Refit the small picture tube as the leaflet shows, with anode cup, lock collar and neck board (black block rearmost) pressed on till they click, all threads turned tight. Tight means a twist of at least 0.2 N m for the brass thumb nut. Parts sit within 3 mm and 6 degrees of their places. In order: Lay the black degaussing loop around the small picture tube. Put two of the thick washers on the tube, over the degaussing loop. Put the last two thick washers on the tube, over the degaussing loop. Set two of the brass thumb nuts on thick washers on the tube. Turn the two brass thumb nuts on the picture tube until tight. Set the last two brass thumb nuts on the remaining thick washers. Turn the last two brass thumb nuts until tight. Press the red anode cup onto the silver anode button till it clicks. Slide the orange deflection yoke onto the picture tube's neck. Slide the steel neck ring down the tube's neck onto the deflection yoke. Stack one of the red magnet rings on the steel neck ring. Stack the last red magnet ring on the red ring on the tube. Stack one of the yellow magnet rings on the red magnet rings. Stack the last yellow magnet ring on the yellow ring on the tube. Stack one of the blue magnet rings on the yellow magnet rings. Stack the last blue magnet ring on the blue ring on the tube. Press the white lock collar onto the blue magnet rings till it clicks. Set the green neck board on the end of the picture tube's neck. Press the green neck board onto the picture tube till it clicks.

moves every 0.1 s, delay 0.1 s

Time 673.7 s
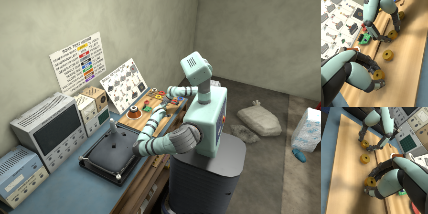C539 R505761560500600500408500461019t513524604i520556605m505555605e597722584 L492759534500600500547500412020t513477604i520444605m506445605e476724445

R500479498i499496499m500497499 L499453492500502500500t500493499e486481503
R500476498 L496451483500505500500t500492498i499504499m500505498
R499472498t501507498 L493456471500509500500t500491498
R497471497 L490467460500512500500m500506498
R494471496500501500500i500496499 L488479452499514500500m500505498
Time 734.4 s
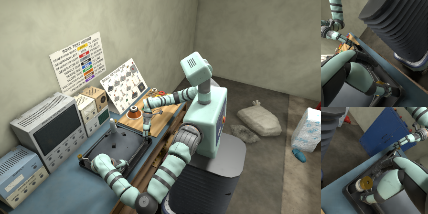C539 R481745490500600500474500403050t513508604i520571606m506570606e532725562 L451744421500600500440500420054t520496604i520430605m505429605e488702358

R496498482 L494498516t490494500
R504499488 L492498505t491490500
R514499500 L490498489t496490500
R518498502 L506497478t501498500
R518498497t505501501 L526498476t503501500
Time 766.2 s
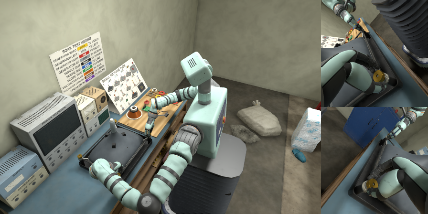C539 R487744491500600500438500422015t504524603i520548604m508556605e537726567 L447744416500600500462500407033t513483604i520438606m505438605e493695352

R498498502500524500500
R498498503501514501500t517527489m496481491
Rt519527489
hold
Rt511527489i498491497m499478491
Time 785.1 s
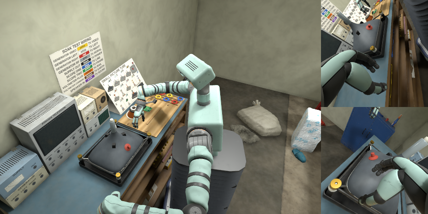C539 R471726500509598484443492418064t513501604i520577606m505577605e522713581 L458725365500600500522500403036t513485604i520437606m506436605e532680334

R494501537494516494500e527500517
R494501537493515494500
R495501537493515495500
R495502537494515495500
R495502537494515494500
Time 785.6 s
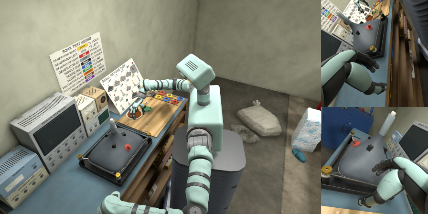C539 R467727520513594468421490440064t513501604i520578605m505577605e537712590 L458725365500600500522500403036t513485604i520437606m506436605e532680334

R495501537494515494500e520499508
R495501536494515495500
R495502536493516495500
R496502537493516494500
R496504536494515494500
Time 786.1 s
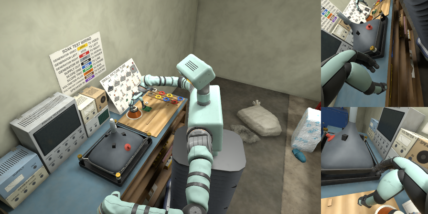C539 R464728538511588454407493464064t513501604i520578605m505577605e546711593 L458724365500600500522500403036t513485604i520437606m506436605e532680334

R495514534494514495500
R496524531495513495500
R498527520497508497500
R500525508499504499500
R501515501
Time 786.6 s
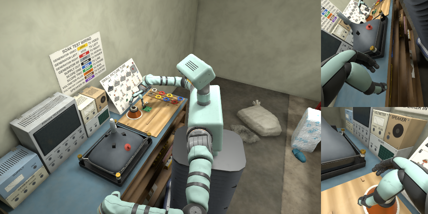C539 R461739554507582443401500488064t513501604i520578605m505577605e553714593 L458724366500600500522500403036t513485604i520437606m506436605e532680334

hold
hold
hold
R493498511e491503497
R484498520
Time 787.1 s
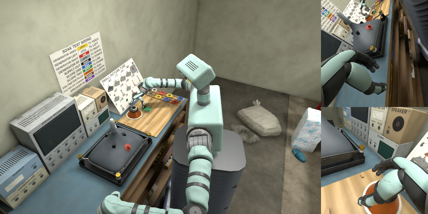C539 R461741554507582443401500488064t513501604i520578605m505577605e554715593 L458724365500600500522500403036t513485604i520437606m506436605e532680334

R482499522
R485499519
R492498511
hold
R501498501
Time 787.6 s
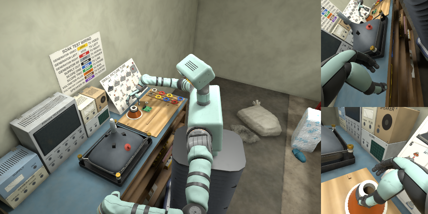C539 R453741564507582443401500488064t513501604i520578605m505577605e546715591 L458724366500600500522500403036t513485604i520437606m506436605e532680334

hold
R501500500
R500508501
R500515502
R500517501
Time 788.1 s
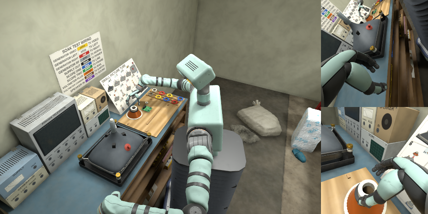C539 R453744564507582443401500488064t513501604i520578605m505577605e546717590 L458724365500600500522500403036t513485604i520437606m506436605e532680334

R501516501
R501509500
hold
hold
hold
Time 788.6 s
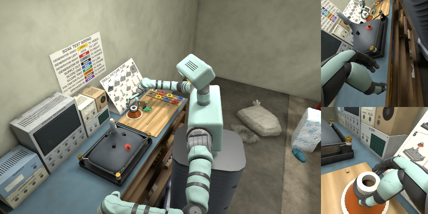C539 R453750564507582443401500488064t513501604i520578605m505577605e546719589 L458724366500600500522500403036t513485604i520437606m506436605e532680334

Rt500507500i500496500m500495500
hold
Ri500496500m500495500
Rt500506500i500496500m500495500
Rt500505500i500496500m500495500
Rt500505500i500496500m501500500
Rt500500501i500495500m500501500
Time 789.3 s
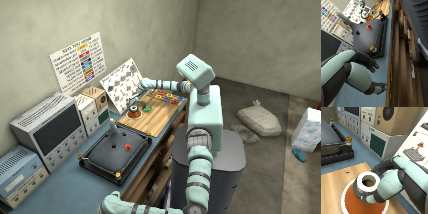C539 R453750564507582443401500488049t513509604i520571605m505572605e546719589 L458724366500600500522500403036t513485604i520437606m506436605e532680334

Ri500495500
Rt500499500i500495500
Rt500503500i500499500m500498500
Rt501512498i499495499m500494499
Rt501521497i499491499m500490499
R502491501t501522496i499489498m500490498
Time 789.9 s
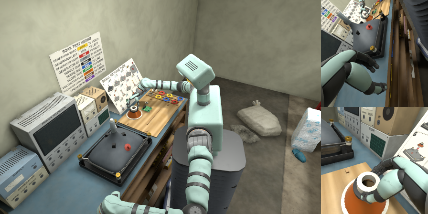C539 R453750564507582443401500488046t513510605i520567605m505571605e546719589 L458724366500600500522500403036t513485604i520437606m506436605e532680334

R501478501t502523495i499488498m500489498
R500463498t503522495i499487498m500489498
R500450494m499488498
R500447486
R499449477
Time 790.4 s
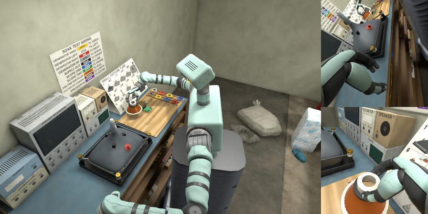C539 R453730562507582443401500489043t512512604i520567605m505570605e545709594 L458724366500600500522500403036t513485604i520437606m506436605e532680334

R498454470
R497459464
R497461461e479488497
R497461460e476488495
R497462460e474484495
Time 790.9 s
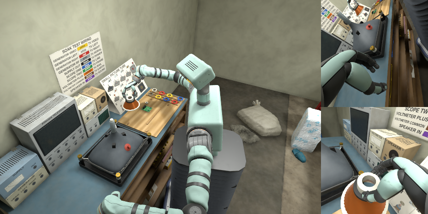C539 R450708542507582444401500489043t512512604i520567605m505569605e535699594 L458724366500600500522500403036t513485604i520437606m506436605e532680334

R497462460
R497462460
R497462460499499501500
R497462460
R497462460
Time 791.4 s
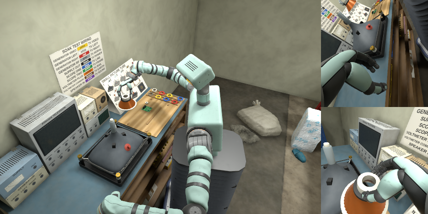C539 R448689519507582443401500488043t512512604i520567605m505569605e519688589 L458725366501600500522500403036t513485604i520437606m506436605e532680334

R495464460
R492467459
R490474462e469485472
R490482469
R493489481
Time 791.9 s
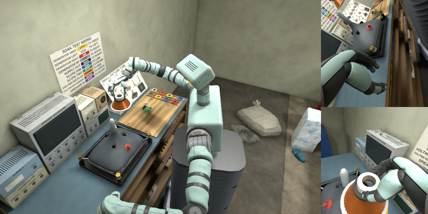C539 R443674498507582443401500488043t512512604i520567605m505569605e503677576 L458725365501600500522500403036t513485604i520437606m506436605e532680334

R498495494
R501498500
hold
hold
hold
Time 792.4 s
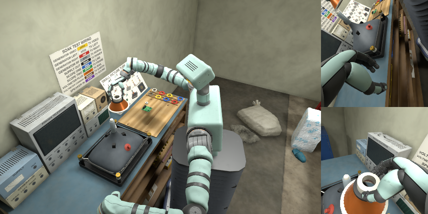C539 R442674496507582443401500488043t512512604i520567605m505569605e501677574 L458724366500600500522500403036t513485604i520437606m506436605e532680334

R498497489
R495496476500500501500
R492496463500500503500
R491497456500500503500
R492504458500500503500
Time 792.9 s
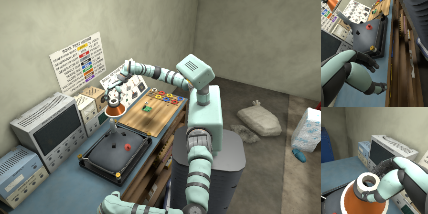C539 R438673481505582443401497487043t512512604i520567605m505569605e494675564 L458725365501600500522500403036t513485604i520437606m506436605e532680334

R494513466
R497525481e494521485
R500534495
R502531502
R502523502
